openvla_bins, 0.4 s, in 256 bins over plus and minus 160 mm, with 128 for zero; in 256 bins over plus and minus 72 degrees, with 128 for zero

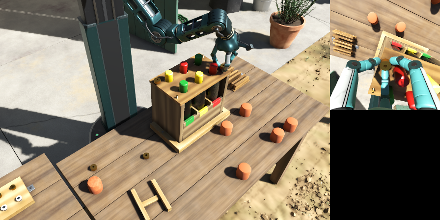R 252 -192 1221, 0 70 71, -85 37 -36, 26, tips 0 -21 151, 19 11 152, -18 10 151. Base. Camera 1037, 0 -70 -72

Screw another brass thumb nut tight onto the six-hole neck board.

128 128 128 128 132 132 12 128 136 125 118 122 122 137 123 123 128 128 128
